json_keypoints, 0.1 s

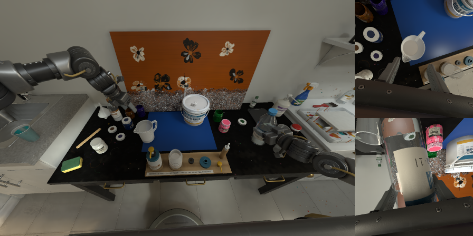R 529 -506 229, 91 4 -42, -12 98 -17, 71. L 626 228 323, 22 -23 -95, -49 -86 10, 60. Base. Head -3 46. Camera 131 -5 749, 69 -4 -72, -5 -100 0
{"right": {"points": [420.6, -510.8, 279.5, 535.0, -550.0, 236.8, 523.8, -461.4, 221.5]}, "left": {"points": [600.1, 256.3, 436.6, 606.2, 193.9, 326.8, 645.7, 262.8, 318.8]}, "base": [0.0, 0.0, 0.000], "head": [-0.052, 0.803]}

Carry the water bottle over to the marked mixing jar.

{"right": {"points": [430.3, -463.3, 282.7, 546.9, -494.2, 240.5, 530.0, -409.6, 223.5]}, "left": {"points": [589.0, 206.1, 447.9, 579.5, 151.9, 334.0, 645.6, 196.6, 335.2]}}
